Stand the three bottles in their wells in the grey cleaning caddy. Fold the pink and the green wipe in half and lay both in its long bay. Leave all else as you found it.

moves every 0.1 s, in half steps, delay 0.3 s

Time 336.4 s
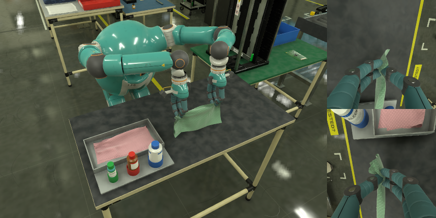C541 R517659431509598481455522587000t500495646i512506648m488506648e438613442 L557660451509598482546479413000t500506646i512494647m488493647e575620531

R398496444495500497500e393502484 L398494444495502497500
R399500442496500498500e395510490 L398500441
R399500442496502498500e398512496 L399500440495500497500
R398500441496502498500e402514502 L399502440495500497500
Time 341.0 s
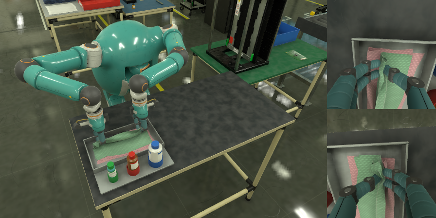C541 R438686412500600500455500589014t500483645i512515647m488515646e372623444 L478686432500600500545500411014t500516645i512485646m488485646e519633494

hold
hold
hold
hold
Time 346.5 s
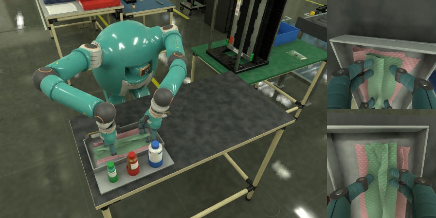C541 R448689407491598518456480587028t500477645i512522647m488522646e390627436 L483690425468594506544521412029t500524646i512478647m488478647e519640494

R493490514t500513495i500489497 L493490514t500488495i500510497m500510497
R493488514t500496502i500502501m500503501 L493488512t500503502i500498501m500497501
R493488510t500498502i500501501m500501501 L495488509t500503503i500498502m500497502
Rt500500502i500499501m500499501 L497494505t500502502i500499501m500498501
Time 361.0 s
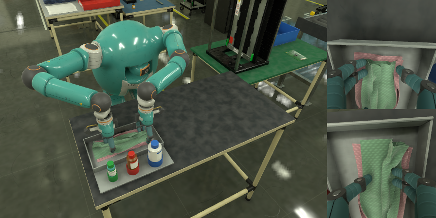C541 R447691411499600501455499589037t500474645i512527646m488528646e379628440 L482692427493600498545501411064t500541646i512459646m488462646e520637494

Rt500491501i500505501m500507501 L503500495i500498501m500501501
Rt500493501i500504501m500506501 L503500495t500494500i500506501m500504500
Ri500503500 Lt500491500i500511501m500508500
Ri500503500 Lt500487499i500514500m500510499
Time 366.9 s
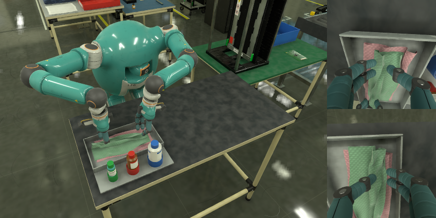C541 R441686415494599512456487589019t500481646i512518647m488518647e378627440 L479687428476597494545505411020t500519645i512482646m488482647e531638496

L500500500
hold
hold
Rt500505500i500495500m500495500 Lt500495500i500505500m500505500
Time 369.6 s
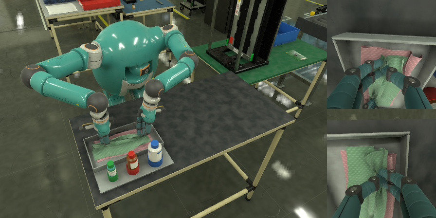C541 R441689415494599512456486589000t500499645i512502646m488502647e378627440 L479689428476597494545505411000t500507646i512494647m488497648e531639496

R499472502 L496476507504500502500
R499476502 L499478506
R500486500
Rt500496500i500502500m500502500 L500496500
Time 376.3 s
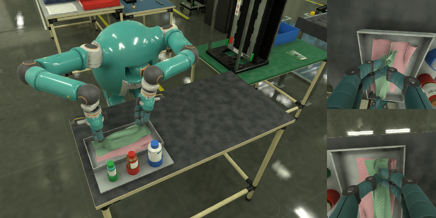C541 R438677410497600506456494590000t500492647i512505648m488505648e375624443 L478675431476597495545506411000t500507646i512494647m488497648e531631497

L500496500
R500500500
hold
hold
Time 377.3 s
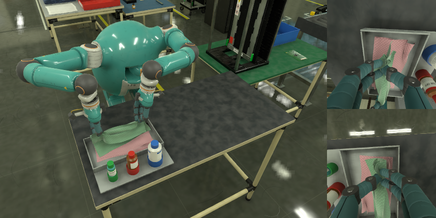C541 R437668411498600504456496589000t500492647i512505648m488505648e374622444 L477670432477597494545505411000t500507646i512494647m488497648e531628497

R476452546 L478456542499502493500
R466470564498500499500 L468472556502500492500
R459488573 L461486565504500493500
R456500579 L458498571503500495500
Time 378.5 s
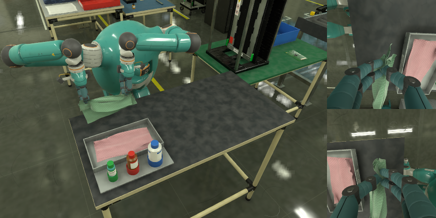C541 R416660451500600499455501590000t500492647i512505648m488505648e346621470 L458662468489599495545500411000t500507646i512494647m488497648e532618500

R499538502495498497500 L487530525501500498500
R507538486495498497500 L497532505498500499500
R510534481495500497500e502488505 L504532493496500498500
R513532475495500497500e506474506 L507534486496500498500
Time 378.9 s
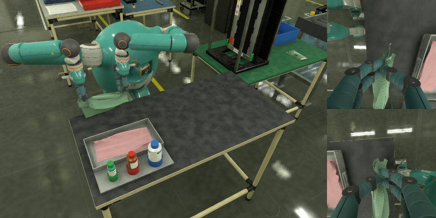C541 R413667457502600497455503589000t500492647i512505648m488505648e341623477 L453668478491599495545499411000t500507646i512494647m488497648e530619499

R515534472493500496500e509476500 L510538481496500498500
R520536467493500496500 L515540476495500497500
R521536464493500496500 L517538473495500497500
R520536463493500496500 L518538471495500497500
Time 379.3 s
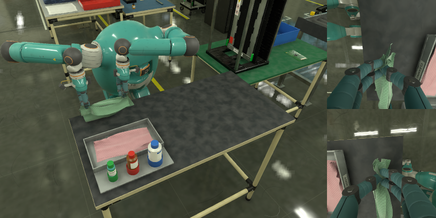C541 R415674452503600493455508589000t500492647i512505648m488505648e342619478 L454675475492599492545497411000t500507646i512494647m488497648e531623499

R519532465491500495500 L517534468495500497500
R518530466491500495500 L516532470495500497500
R515526472493500496500 L514528473495500497500
R513524475495500497500 L512524477
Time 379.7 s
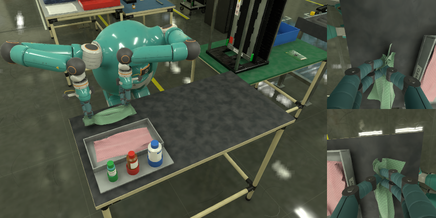C541 R420682444506599488455514588000t500492647i512505648m488505648e345619473 L458683469494599488545492411000t500507646i512494647m488497648e533627498

R513522475495500497500 L511522479496500498500
R514522478495500497500 L512522481496500498500
R512522481 L512520481496500498500
R508516484496500498500 L507514486496500498500
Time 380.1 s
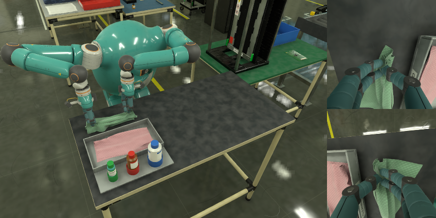C541 R423687438508598484455518588000t500492647i512505648m488505648e347619469 L460689463496599486545489411000t500507646i512494647m488497648e533630498

L504506493
R501502498
hold
hold
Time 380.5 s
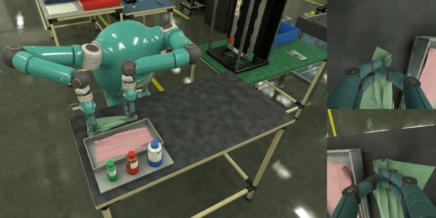C541 R425690435509598481456521587000t500492647i512505648m488505648e349620466 L462692460497599483544487411000t500507646i512494647m488497648e534631498

Rt500517491i500487493m500488493 L502500496t500484492i500512494m500512494
Rt500506495i500497496m500498496 L503498495502500501500t500495496i500503497m500502497
Rt500491499i500511499m500511499 L503498495t500509499i500490499m500488499
Rt500484499i500517499m500517499 L503498495502500501500t500516499i500484499m500484499
Rt500482500i500519500m500518500 L504496493t500518500i500483500m500481500
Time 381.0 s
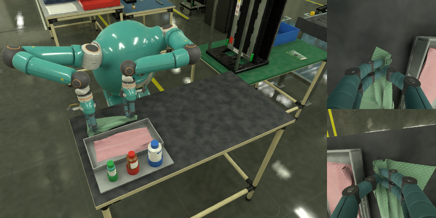C541 R425690435509598481456521587000t500492646i512505648m488505647e349620466 L462692460497599484544487411000t500507646i512494647m488496648e534631498

R500498500t500489500i500512500m500511500 L504496493502500501500t500510500i500490500m500489500
R499490502t500496500i500505500 L503498495
R499482502502502501500 L502498496502500501500m500499500
R499474502 L501490498502500501500
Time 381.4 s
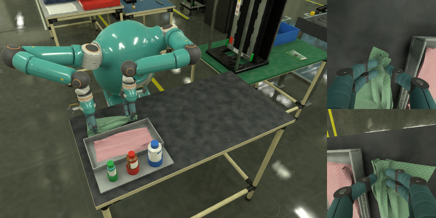C541 R425690435509598481456521587026t500477645i512521646m488521646e349620466 L463691459496599485544488411025t500522645i512480646m488480646e534631498

R498468504504500502500 L500484500504500500500
R495468509505500503500 L500478500504500500500
R493472514505500503500 L499474502505500498500
R489480526509500505500 L500470504506500497500
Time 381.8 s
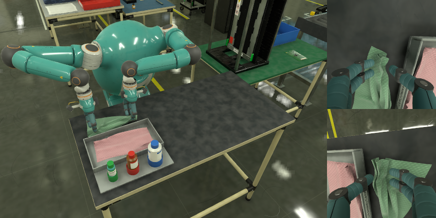C541 R424686435509598482456520588031t500475645i512523646m488523646e348620467 L463690458496599487545490411029t500524645i512478646m488478646e534631498

R483484536512500507500 L497470505508500498500
R481490540514500507500 L497474510510500498500
R483494541512500507500 L497480514511500497500
R486496531509500505500 L497486514511500497500
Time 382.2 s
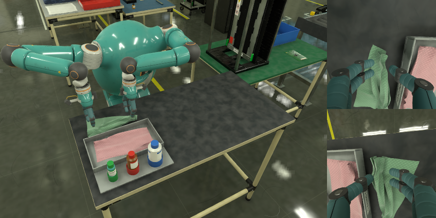C541 R422681440506599488456514589031t500475645i512523646m488523646e347619469 L463684459497600491544493411029t500524645i512478646m488478646e532628498

R490498519507500504500 L496492512508500498500
R495500509 L497496505505500498500
R500500504
L500500500
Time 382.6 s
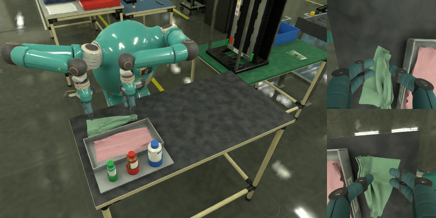C541 R419679447502600495456505589031t500475645i512523646m488523646e346619471 L463680462499600499544499410029t500524645i512478646m488478646e529626497

R500500500
R500502500t500499500i500502500m500502500 Lt500497500i500503500m500504500
R500508500500504500500 L500506500496504498500t500496500i500504500
R501512503500510500500 L500510500495508497500t500496500m500505500
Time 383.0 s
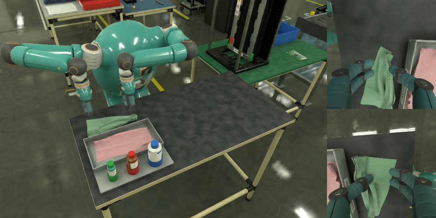C541 R419679448501600497455504589031t500475645i512523646m488523646e346619471 L463680462500600500544500410029t500524645i512478646m488478646e529626497

R499518506503514499500 L502516501490514497500t500496500i500504500m500505500
R499520506503514499500 L501520503488518496500t500496500i500504500
R499522506502514501500 L501522503487520495500t500499500i500501500m500499500
R500522504502514501500 L502524501487520495500t500495499i500503499m500504499
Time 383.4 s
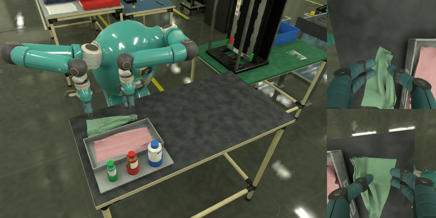C541 R419682449501600497461503592034t500474645i512525646m488525646e346619471 L463682462501600496539496408020t500519645i512482646m488483646e529626497

R500520504502514501500 L502524501488520496500t500498500i500502500m500501500
R499520506500514500500 L502520501488518496500t500496499i500503499m500504499
R497518505500512500500 L502516501490514497500t500492497i500507498m500507498
R498514504502510501500 L501512503494510499500t500499500i500500501m500501500
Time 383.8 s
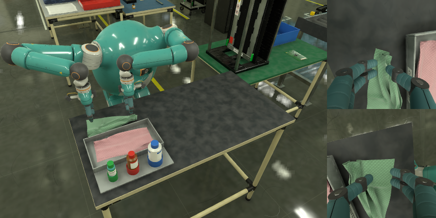C541 R418686450501600499471502596034t500474645i512525646m488525646e347619470 L463687462503599486525486404013t500515645i512485646m488486646e531627497

L500506500496506498500t500497499i500502500m500502499
R500504500500502500500 L500502500t500505503i500497502m500496502
R500500500 Lt500504502i500498501
hold
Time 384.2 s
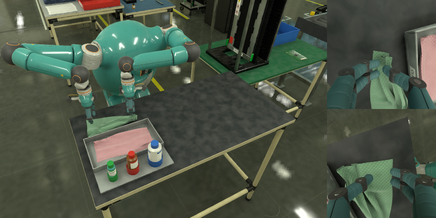C541 R418689451500600499478501598034t500474645i512525646m488525646e347619470 L463689462503598481517480403006t500511644i512487646m488489645e532628498

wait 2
L500502500
L500508500
L500512500
L500512500
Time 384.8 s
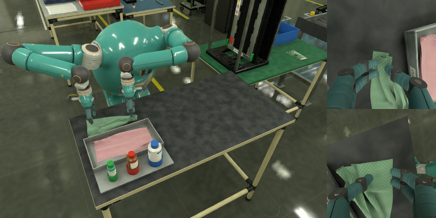C541 R418689451500600499478501598034t500474645i512525646m488525646e347619470 L463689462503598481516480403012t500515646i512486647m488486647e532628498

L498512499
L498510499
L501506498
L501504498
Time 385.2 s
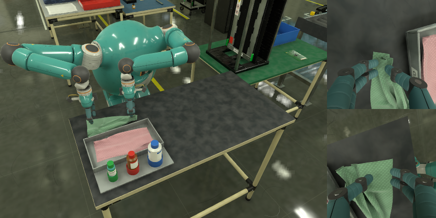C541 R418689451500600499478501598034t500474645i512525646m488525646e347619470 L463691462503598481516480403012t500515646i512486647m488486647e532630497

L501504498
L500506500
hold
L500504500
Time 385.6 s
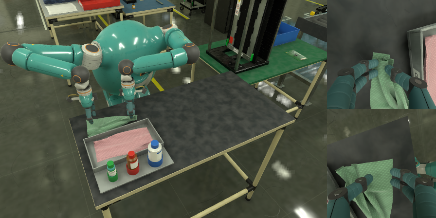C541 R418689451500600499478501598034t500474645i512525646m488525646e347619470 L463693462503598481516480403012t500515646i512486647m488486647e532630497

hold
hold
hold
hold
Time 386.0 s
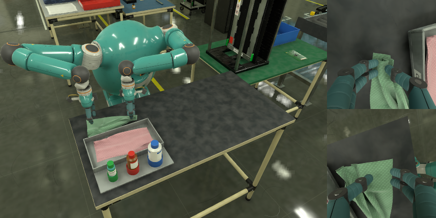C541 R418689451500600499478501598034t500474645i512525646m488525646e347619470 L463694462503598481516480403012t500515646i512486647m488486647e532631497

L500502500
L501504498
hold
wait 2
L500504500t500508500i500491500m500491500
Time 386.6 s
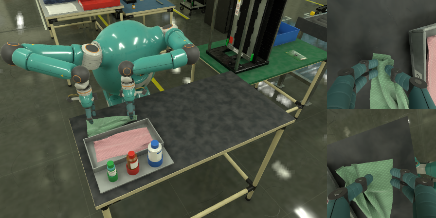C541 R418689451500600499478501598034t500474645i512525646m488525646e347619470 L463694462503598481516480403012t500515646i512486647m488486647e532631497

L501504503502500501500t500517500i500480499m500480499
L499502506504500500500t500524500i500470499m500470499
L498502508506500501500i500468499m500467498
L497506510508500502500i500472499m500471498
L499508511508500502500i500478499m500478498
L499506511506500501500t500501500i500482499
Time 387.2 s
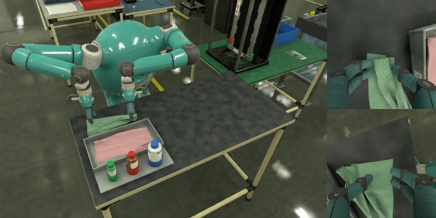C541 R418689451500600499478501598034t500474645i512525646m488525646e347619470 L463694462503598483517482403053t500536646i512467645m488466645e532631497

L496506512504500500500i500486500m500490500
R500500500 L497504510504500500500i500491501m500496502
L497504510t500494499i500503502m500505503
L497504510502500501500t500487498i500514502m500515502
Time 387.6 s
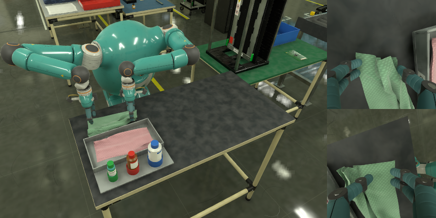C541 R418689451500600499478501598034t500474645i512525646m488525646e347619470 L463694464502599487517487402073t500540646i512452644m488448643e532632497

L497504510502500501500t500480496i500521500m500522501
L499504506502500501500t500481496i500520499m500521500
L500504504503500499500t500489498m500515499
L500502504t500496500i500508499m500510499
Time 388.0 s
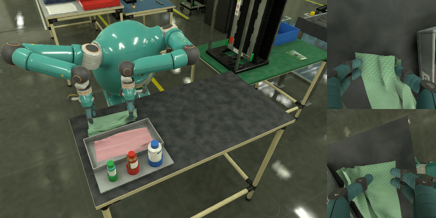C541 R418689451500600499478501598034t500474645i512525646m488525646e347619470 L463694466501599490517490402052t500528644i512461646m488458646e532632497

L499500506502500501500t500500502i500504501m500505500
L499500506t500501502m500502501
L499502506502500501500t500501502
L498504504
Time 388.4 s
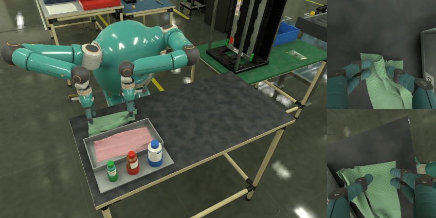C541 R418689451500600499478501598034t500474645i512525646m488525646e347619470 L463694467502600492517491402027t500518642i512475645m488473645e532632497

L499504502
hold
Lt500501501
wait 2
Lt500517501i500487501m500487501
